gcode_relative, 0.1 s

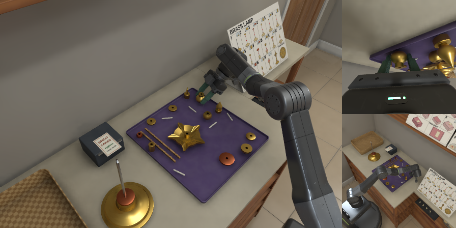R 708 -289 23, 33 52 -79, -85 53 0, 45. Base. Camera 265 489 835, 43 -54 -72, -78 -63 1

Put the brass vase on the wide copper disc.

G91 G1 X-0.1 Y0.9 Z7.4 A0.0 B0.0 C0.0 S35.0
